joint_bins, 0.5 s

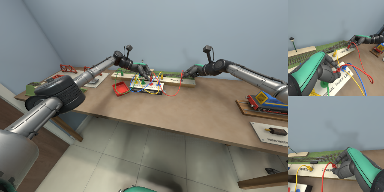R joints 92 25 -83 51 100 -34 45, 771 -67 73, 6 76 -65, 98 -17 -11, 2, tips 11 35 124, 16 58 126, 7 44 65, -10 42 58, -21 41 52. L joints 89 28 -72 39 127 -67 -6, 688 132 83, -37 -69 -62, -92 38 12, 3, tips 14 -33 125, 16 -56 126, 7 -44 64, -10 -43 57, -22 -41 52. Torso joints 170. Base. Head 15 31. Camera 184 23 416, 70 22 -68, 25 -97 -6

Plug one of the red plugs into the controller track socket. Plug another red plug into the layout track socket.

128 128 128 128 128 128 128 0 128 128 128 128 128 128 128 128 128 128 128 128 128 128 128 115 137 139 142 134 142 111 0 128 128 128 128 128 128 128 128 128 128 128 128 128 128 128 128 128 128 128 128 128
